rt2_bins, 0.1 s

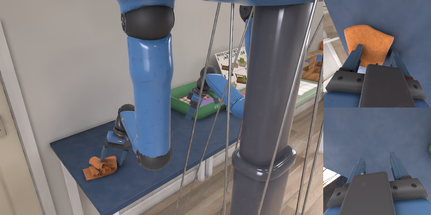R 385 -216 945, 30 22 -93, 58 -81 0, 60. L 430 197 851, 14 38 -91, -34 -85 -40, 69. Base. Camera -395 552 1477, 72 -56 -41, -62 -78 -4

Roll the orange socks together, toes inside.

0 128 128 128 128 128 128 93 129 130 126 129 128 127 177 128 128 128
